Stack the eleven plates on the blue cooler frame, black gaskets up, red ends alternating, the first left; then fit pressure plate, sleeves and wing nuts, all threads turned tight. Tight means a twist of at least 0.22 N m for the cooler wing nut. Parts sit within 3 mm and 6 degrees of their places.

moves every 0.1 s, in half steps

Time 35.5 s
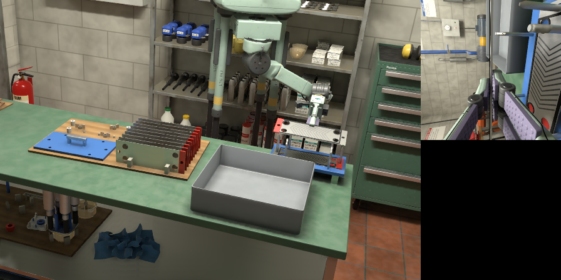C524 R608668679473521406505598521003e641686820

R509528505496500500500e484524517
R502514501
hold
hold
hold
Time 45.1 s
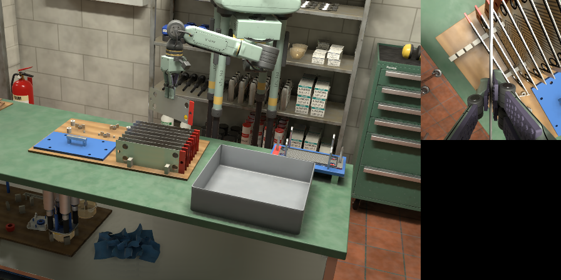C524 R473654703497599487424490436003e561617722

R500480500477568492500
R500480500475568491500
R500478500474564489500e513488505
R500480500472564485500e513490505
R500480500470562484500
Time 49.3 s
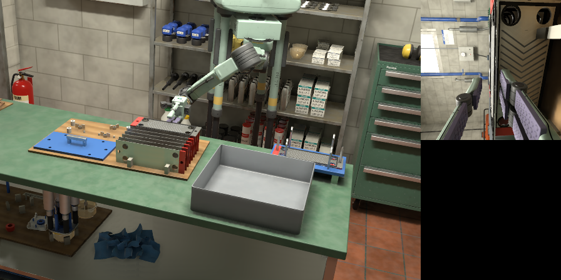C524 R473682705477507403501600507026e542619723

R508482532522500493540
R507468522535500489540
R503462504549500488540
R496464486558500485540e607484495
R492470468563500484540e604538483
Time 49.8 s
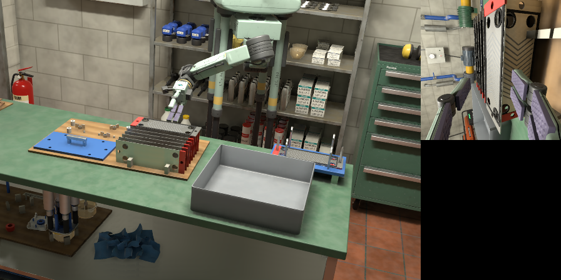C524 R474675709479541411510591540064e558611724

R489476456566500483540e581546484
R489480453567500485500e547528493
R488484458567500485500e518516496
R492494464567500485500e495522493
R493502467567500485500e472530489
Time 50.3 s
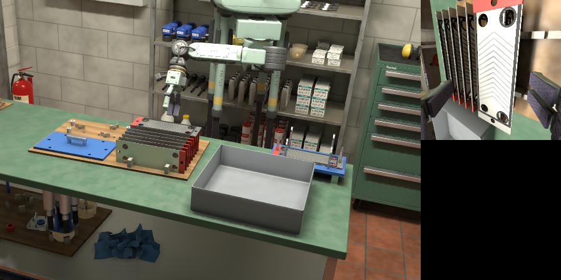C524 R471670698489586449520552583104e568619721

R493510471565502485500e455522492
R493510476560502484500e444518495
R495508479549500488500e447518497
R497506485536500492500
R498504490521500495500
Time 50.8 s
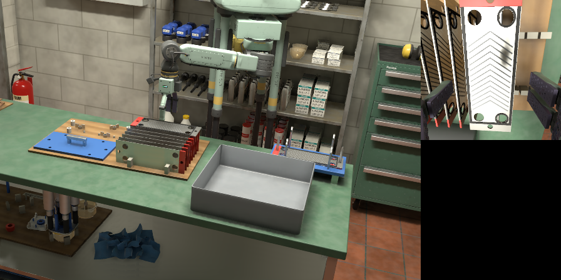C524 R470672692499600496524504597104e556624720

hold
hold
hold
R499512497
R499524497500498500500
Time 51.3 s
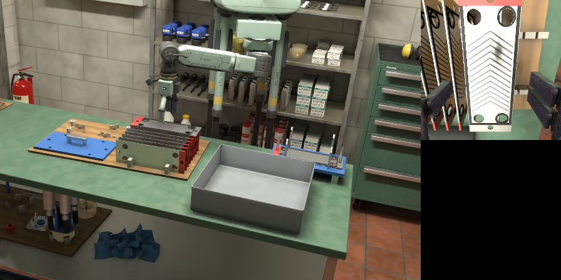C524 R470673692500600500524500597104e555625720

R499536497
R501538498
R500536500
R500524500
R500512500
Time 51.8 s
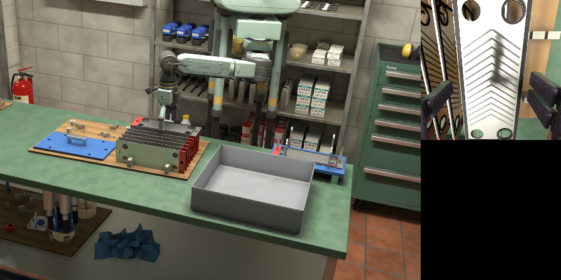C524 R470681691500600500523500597104e555629719

R500504500500500500476
hold
R500500500
hold
hold
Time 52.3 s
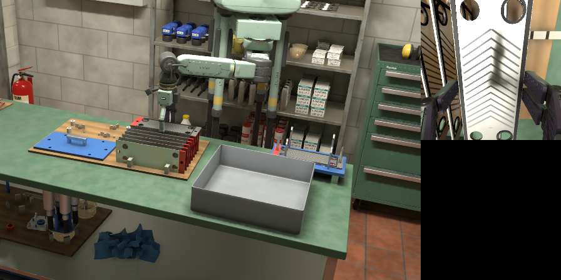C524 R470682691500600500523500597090e555629719

hold
hold
hold
R502498501
R504490500500496500500
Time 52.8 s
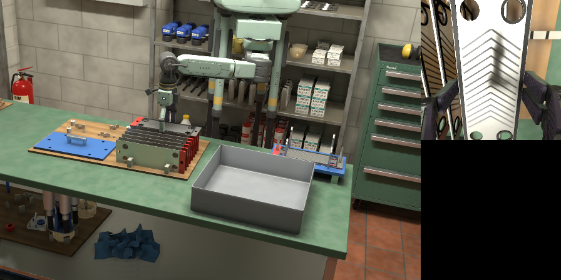C524 R470682691500600500523500597089e555629719

R513478498500492500500
R533468493500478500500
R558464490500462500500
R584470486499446502500
R599478484500436500500
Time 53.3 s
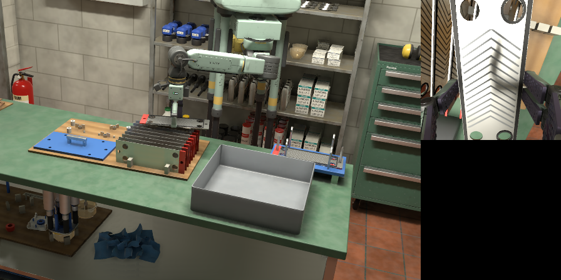C524 R481675690500600499498501600089e566625720

R607482482500430500500
R607482482502430501500
R606482484502432501500
R610482481501430498500
R607482482501430498500
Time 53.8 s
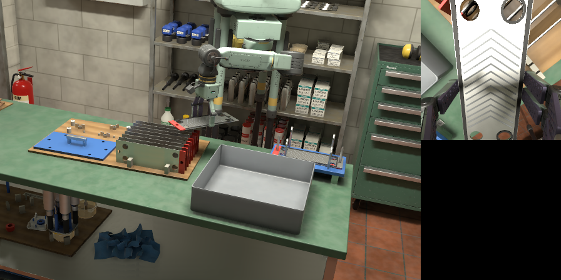C524 R508670685499600499440500580089e589621725

R609482483501428498500
R606482484500430500500
R606484484500432500500
R605488481500432500500e564494538
R608490480503430499500
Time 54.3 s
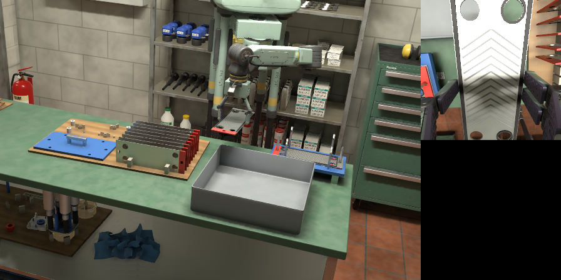C524 R536666681500600499404500528089e608617735

R607494482502430501500
R607498482500430500500
R606498484498432499500
R609498483501430498500
R607500482500430500500
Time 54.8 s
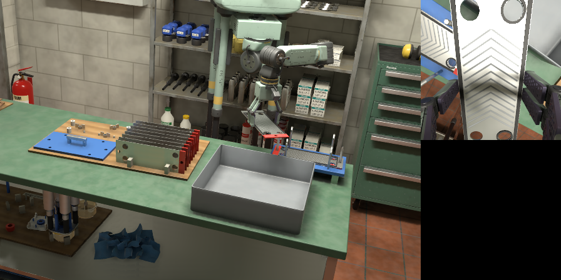C524 R564665676500600499406499467089e621615746

R610500481500428500500
R607500482500430500500
R607502482501430498500
R604508483501432498500
R602512482498434499500
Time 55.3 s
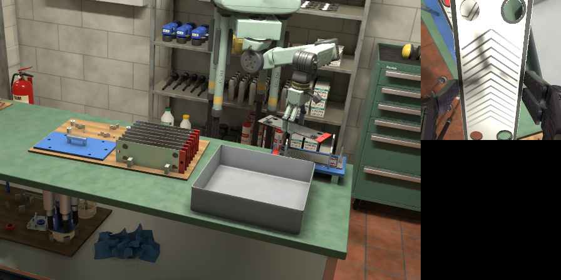C524 R589666672500600500439500420089e628614754

R582518487498448499500
R562524490500460500500
R532526495500478500500
R513520498
R503510499
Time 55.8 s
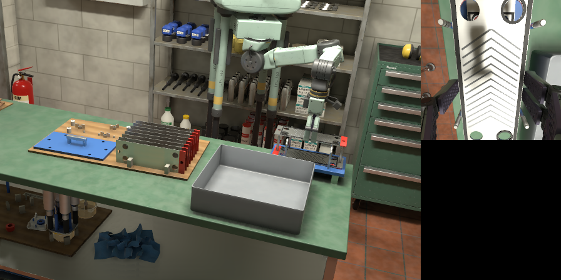C524 R605672669500600500472500404089e631616756

R500502500500500500500
R500500500
hold
R500500500
R500502500
R501506498
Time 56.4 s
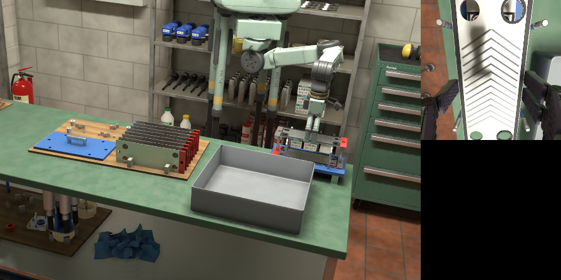C524 R606673669500600500472500404089e631616756

R501514498
R501520498
R498526499
R500532500
R500542500
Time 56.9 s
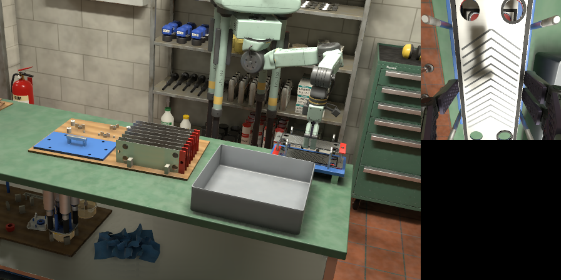C524 R606679669500600500472500404089e632619756

R500548500
R500550500
R500548500
R500538500
R500524500
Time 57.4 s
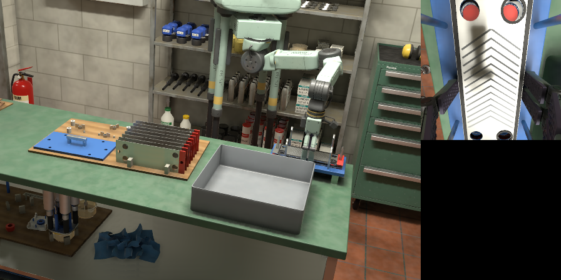C524 R606691669500600500472500404089e633625755

hold
R500504500501498498515
R500502500
R500500500500500500500
hold
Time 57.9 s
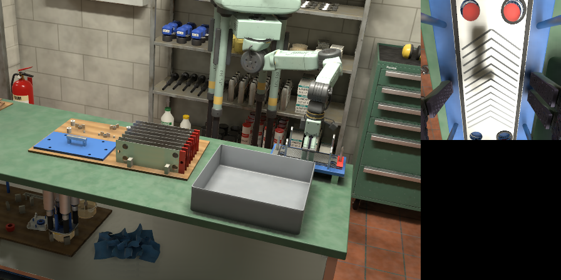C524 R606692669500600500472500404105e633625755

R500496500
R500484500
R500462500
R500432500e495478502
R495410502e490466502
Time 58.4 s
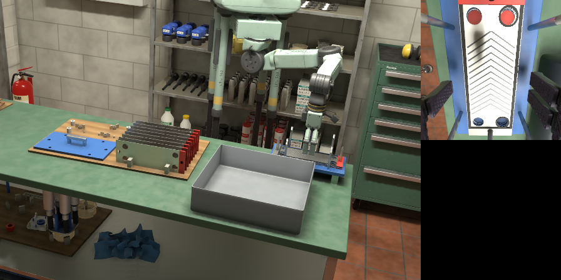C524 R606682669500600500472500404104e632622755

R477408506
R451420510502500501460
R415444516502500501460
R389472521500498500460
R367488525500498500460
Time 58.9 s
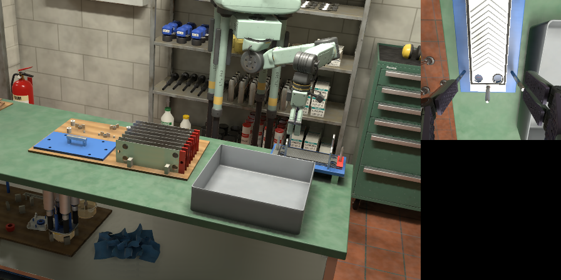C524 R587667673500600500473500404089e628613754

R361496528500498500460e465488468
R358500529502498501460e463512455
R361502528502498501460e458516451
R362502526500500500460e448504450
R359502527500500500460
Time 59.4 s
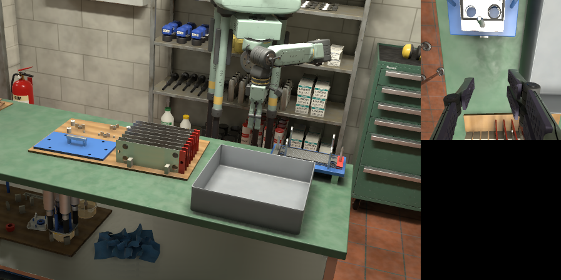C524 R550667680501600500474500403044e617613743

R361506528500498500466
R363510527
R361512528
R362514529
R358516529501498503500
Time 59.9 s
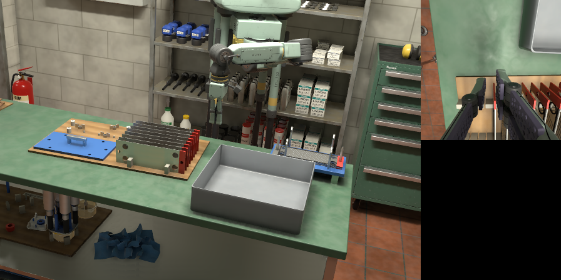C524 R514670687501600500475501403015e595611731

R364518525
R362518526499498502500
R366518526e391516474
R376514525
R391514522
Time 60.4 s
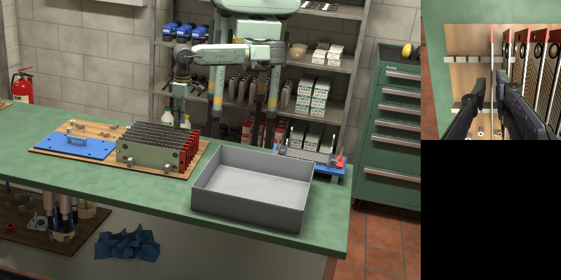C524 R481674693501600500476501403015e568613723

R420510514499498502500
R445506509
R473504504
hold
hold
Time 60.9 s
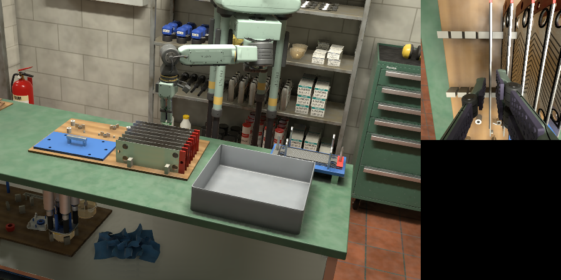C524 R471675695500600500477500403015e556615723

hold
hold
R502518501
R502536501500502500500
R502544501
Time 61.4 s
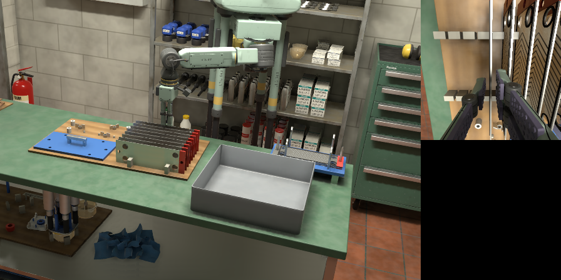C524 R471680695500600500477500403015e557616722

R500538500
R499524502
R500510500500500500485
R500500500
hold
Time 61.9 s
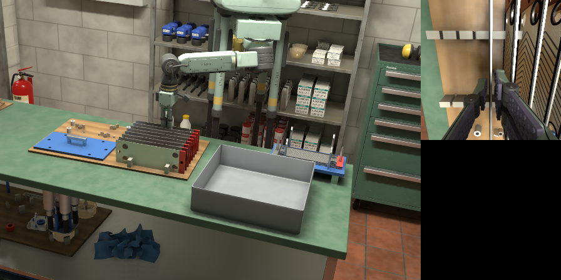C524 R471684695500600500477500403007e557619721

hold
hold
hold
hold
hold
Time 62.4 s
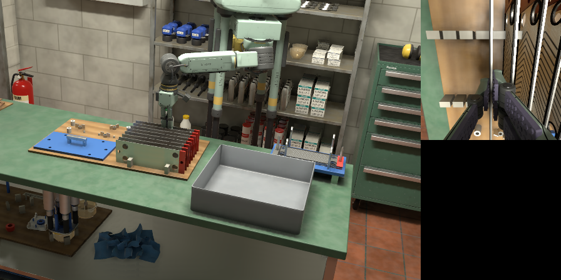C524 R471684695500600500477500403003e557619721

R500496500
R500482500
R500462500
R500432500
R502408501500502500500
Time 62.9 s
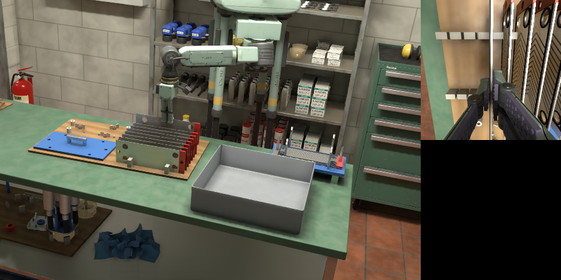C524 R471674695500600500476500403003e557615722

R513402500497510501500
R529410497496520500500
R554428492494538499500
R573446491492554498500e572498502
R587462490489564499500e588518497
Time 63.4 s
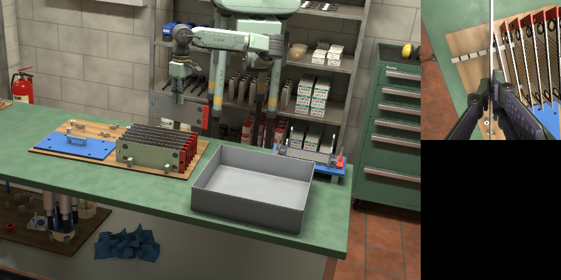C524 R483655694499600494448495415003e566607725

R592466488486568497500e595514505
R592468488484568496500
R592466490480568494500
R592468490479566493500
R592468488478566491500
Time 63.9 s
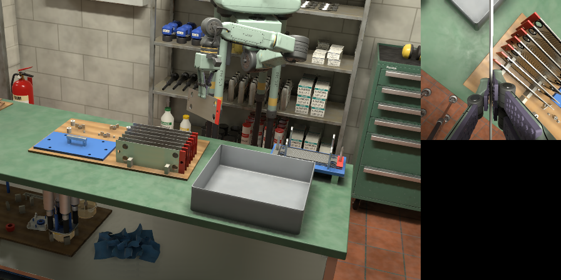C524 R507647691495598479409487461003e591608730

R592466485477566488500
R589466482475566487500
R587468473473564483500
R585468464471562482500
R581470454470560480500e565530535
